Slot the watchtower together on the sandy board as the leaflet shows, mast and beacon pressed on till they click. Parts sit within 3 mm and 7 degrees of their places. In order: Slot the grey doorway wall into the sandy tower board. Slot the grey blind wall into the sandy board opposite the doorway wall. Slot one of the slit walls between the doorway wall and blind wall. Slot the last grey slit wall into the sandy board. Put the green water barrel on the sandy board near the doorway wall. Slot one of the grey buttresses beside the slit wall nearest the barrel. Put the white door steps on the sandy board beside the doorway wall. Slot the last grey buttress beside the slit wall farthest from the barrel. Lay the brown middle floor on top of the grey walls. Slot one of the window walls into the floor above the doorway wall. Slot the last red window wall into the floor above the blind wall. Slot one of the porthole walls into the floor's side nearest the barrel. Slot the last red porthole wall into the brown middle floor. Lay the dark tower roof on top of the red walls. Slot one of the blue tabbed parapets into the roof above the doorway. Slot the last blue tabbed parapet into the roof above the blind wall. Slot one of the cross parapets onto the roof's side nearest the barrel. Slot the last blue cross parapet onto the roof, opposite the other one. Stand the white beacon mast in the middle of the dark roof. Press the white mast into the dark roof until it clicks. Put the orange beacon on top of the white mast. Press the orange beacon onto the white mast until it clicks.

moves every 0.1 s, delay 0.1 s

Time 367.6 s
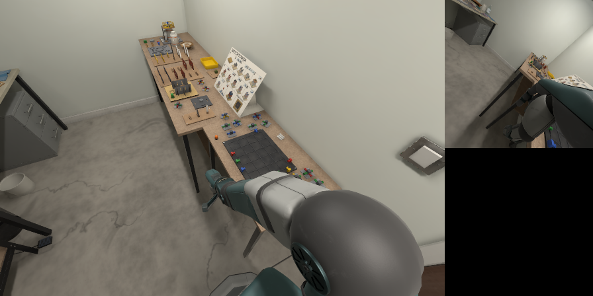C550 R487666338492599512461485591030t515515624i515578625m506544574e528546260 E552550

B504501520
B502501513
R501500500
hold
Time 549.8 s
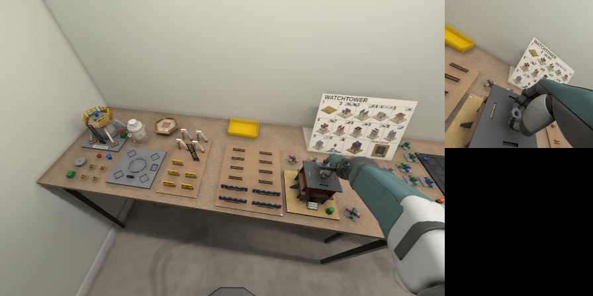C550 R596645341496600506551497586015t515531624i524560625m507561625e553553240 E591550

Rt500504499i500498499m500497499
Rt500499500i500501500m500501500
Rt500497500i500503500m501503500
Rt500495500i500505500m500505500
Rt500490500i500510500m500510500
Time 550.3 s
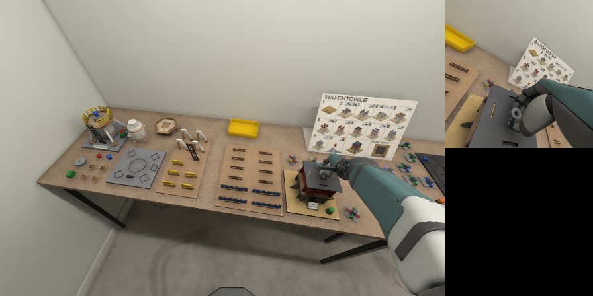C550 R596645340496600506551497586020t516529624i524564625m507564625e553553240 E591550

Rt499489501m500510500
Rt499489501m500509500
Rt499491501i499501500m500503500
Rm500499500
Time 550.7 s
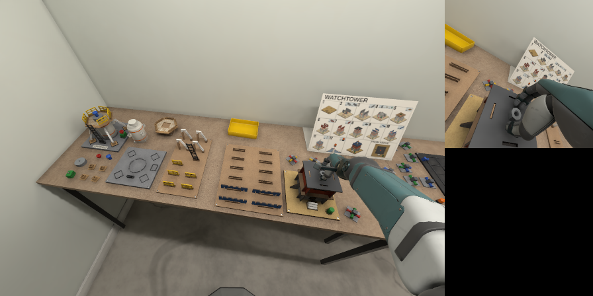C550 R596645340496600506551497586037t515521624i524572625m507575625e553553240 E591550

hold
hold
R499489500
R498478499
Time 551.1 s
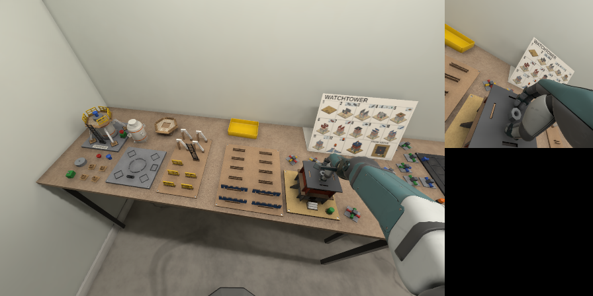C550 R596643340496600506551497586040t515517624i523571625m507573625e552552239 E591550

R493476499t500503500
R485485498500499501500t501507500i500495500m500495500
R472499497500497501500t501513500i500490500m500489500
R460510495500496501500t500513500
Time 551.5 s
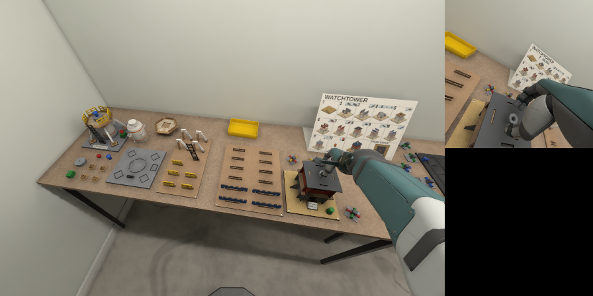C550 R589637340495600506549497587030t515522624i523567625m507568625e549548236 E591550

R452514494501495502500t500510500i500496500m500496500
R449515494501494502500t500504500i500498500m500498500
R448516494500494502500
R448515494500494502500t501507498i500495499m500495499
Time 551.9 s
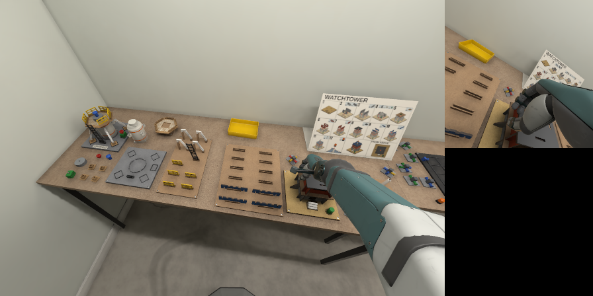C550 R568643337492599506542497591016t515531625i523562625m507562625e542545234 E591550

R448515494500494502500t500505499i500498500m500499500
R449516493500494503500t501512497i499495499m499496499
R448516493500494503500t499497501i500502501m500501501
R449516493500494502500
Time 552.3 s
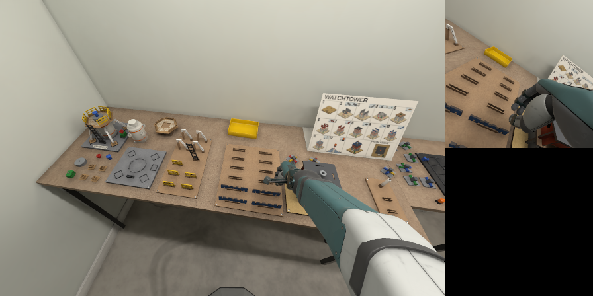C550 R550649334489599506534498594005t516539623i523558625m506559624e537544234 E591550

R448517493500493502500m500502501
R448517492500493502500
R448517492500493503500
R450517492500494503500
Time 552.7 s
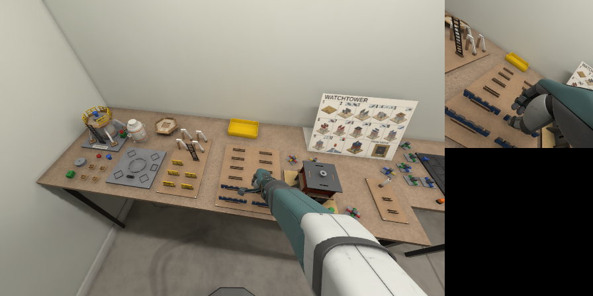C550 R525658331484599504523499597013t515532624i523561626m506561625e529545236 E591550

R455517492500494503500
R462516493500495502500
R476515496500497501500
R491513498
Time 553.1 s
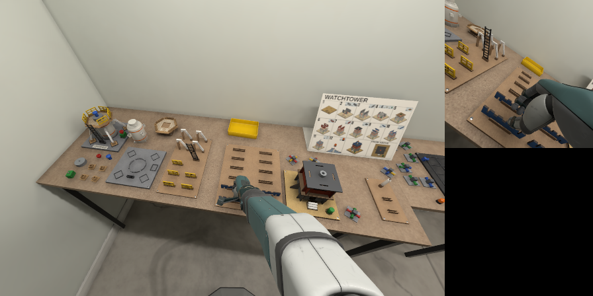C550 R510664328482598503516500599014t515532624i523561626m506561625e524547238 E591550

R498507500
R499502500500500500500
hold
hold
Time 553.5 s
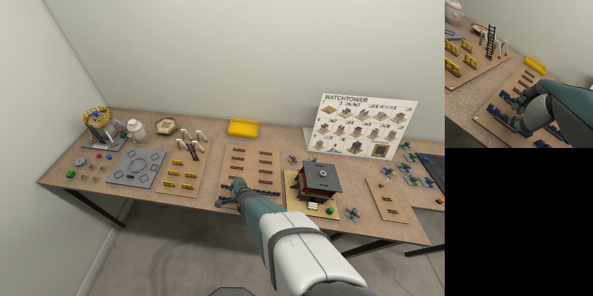C550 R509667328481598503516500599014t515532624i523561626m506561625e523548241 E591550

R499509500
R499518500
R499521500
R500518500
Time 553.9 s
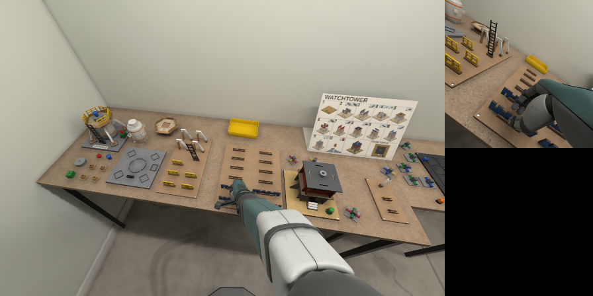C550 R509672328481598503516500599014t515532624i523561626m506561625e523550243 E591550

R500510500
hold
hold
Rt500506500i500494500m500495500
hold
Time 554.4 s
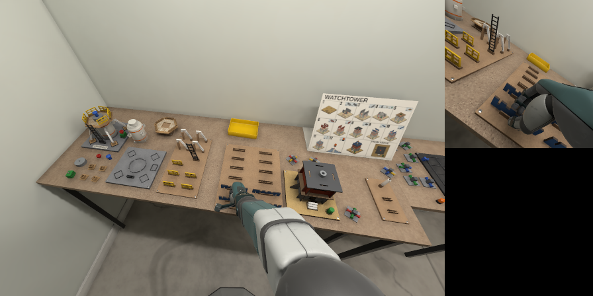C550 R509675328481598503516500599013t515532624i523561626m506561625e522553246 E591550

Ri500494500m500495500
Rt500505500i500493500m500495500
Rt500505500m500495500
Rt500501500i500497499m500499500
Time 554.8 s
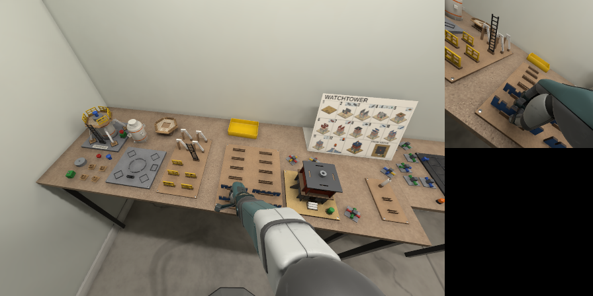C550 R509675328481598503516500599002t515538625i524555626m506555626e522553246 E591550

R500500499t501509496i499495497m500497497
Rt502518493i498492496m500493496
Rt503525489i497491495m499491494
R500498499t503523490m499491495
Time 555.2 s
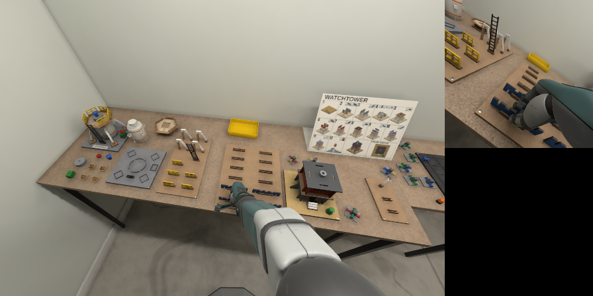C550 R509675328481598503516500599000t515538625i524552626m506554625e523553246 E591550

R500491499i497490494
R500481500t503520491i498488494
R500469501t503519492
R499460501499500500500
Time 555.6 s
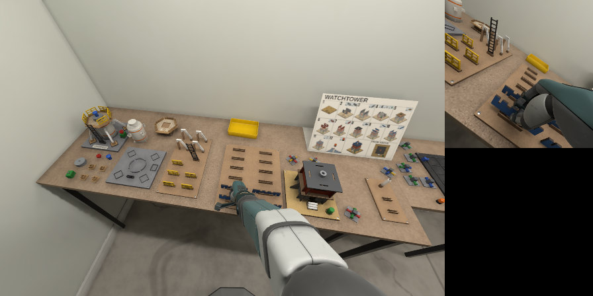C550 R509670328481598503516500599000t515540624i524554625m506554625e523549241 E591550

R499454503
R499450504499500500500
R499450505
R499452504499501500500
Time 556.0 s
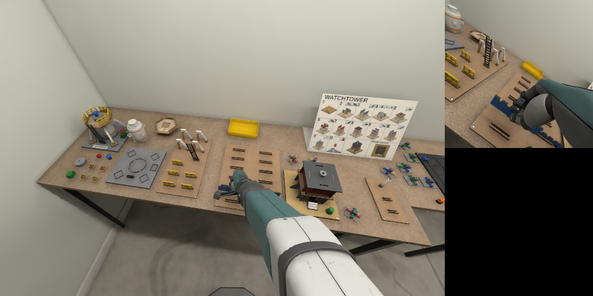C550 R509652329481598502516501599000t515540624i525553625m506554625e524543233 E591550

R499463503
R499476502499500500500
R499488502
hold
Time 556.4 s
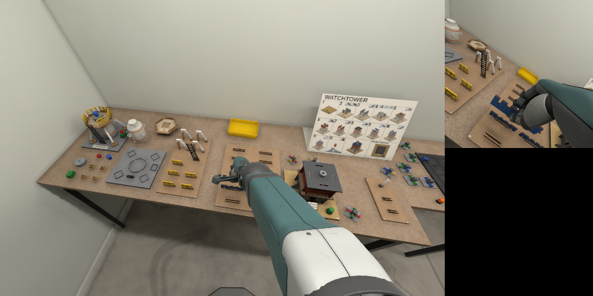C550 R508635331481598501516502599000t515540624i525553625m506554625e524539225 E591550

hold
hold
B503500500
B511500500
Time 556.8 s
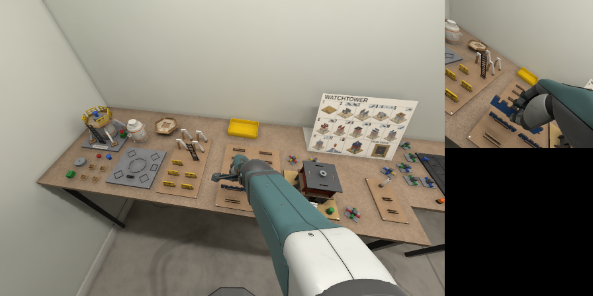C550 R508635331481598501516502599000t515540624i525553625m506554625e524539225 E591550

B523500500
B535500500
B546500499
B554500499
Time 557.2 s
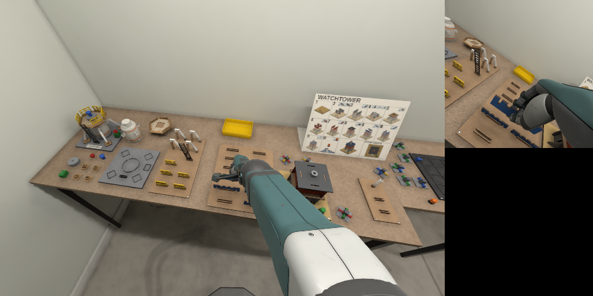C550 R508635331481598501516502599000t515540624i525553625m506554625e522539225 E591550

B560500499
B563500499
B564500499
B563500500
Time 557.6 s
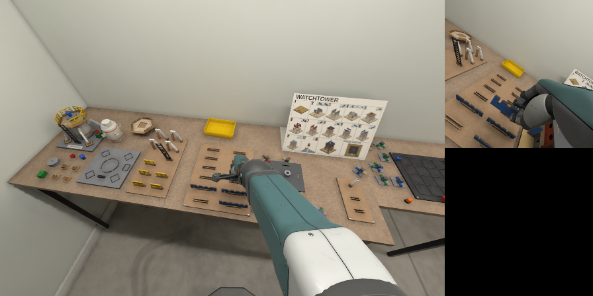C550 R508635331481598501516502599000t515540624i525553625m506554625e521539225 E591550

B559500500
B553500500
B546500499
B535500499
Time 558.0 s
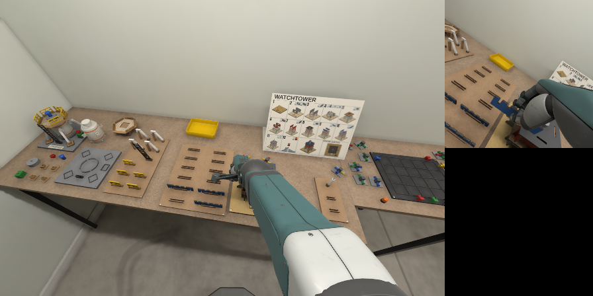C550 R508635331481598501516502599000t515540624i525553625m506554625e524539225 E591550

B523500500
B511500500
hold
hold
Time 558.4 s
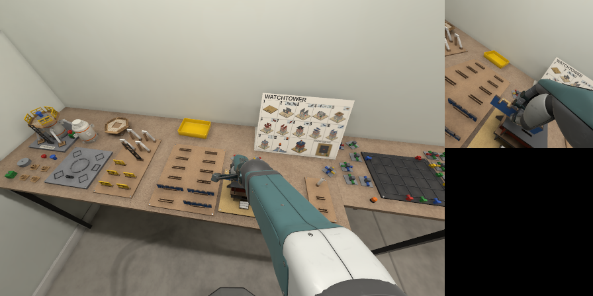C550 R508635331481598501516502599000t515540624i525553625m506554625e524539225 E591550

hold
hold
hold
Rt504520492i496487495m499491496
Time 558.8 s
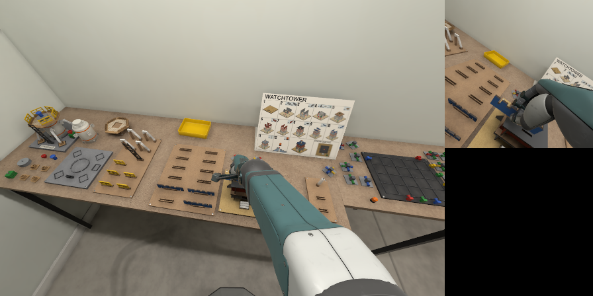C550 R508635331481598501516502599000t515540624i525553625m506554625e524539225 E591550

hold
hold
R511501499502500499500
R523503498504501497500
R530505498504501496500
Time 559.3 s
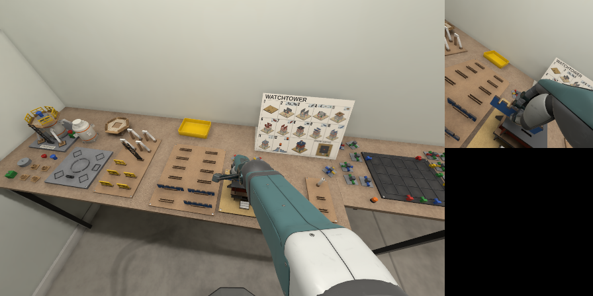C550 R510635331482598502516501599000t515540624i525553626m506554625e525539225 E591550

R531507498504501496500
R521509499503501497500
R509510499
hold
